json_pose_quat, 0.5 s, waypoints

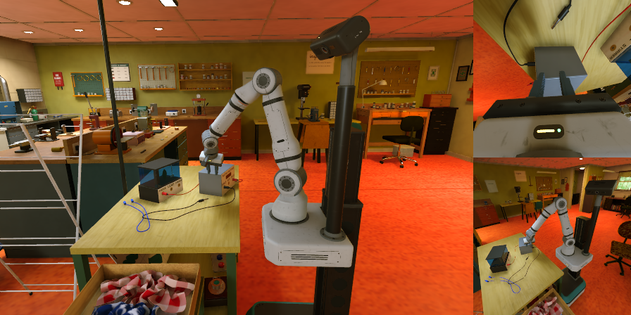R 419 -264 153, 4 -49 -87, 98 -13 12, 29. Base. Camera 224 998 569, 5 -96 -26, -100 -5 -1
{"arm": {"position": [0.419, -0.264, 0.153], "rotation": [0.208, 0.737, 0.626, -0.148], "gripper": 0.029}, "base": [0.000, 0.000, 0.000]}

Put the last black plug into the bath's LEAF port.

{"arm": {"position": [0.478, -0.224, 0.124], "rotation": [0.137, 0.870, 0.390, -0.269]}}
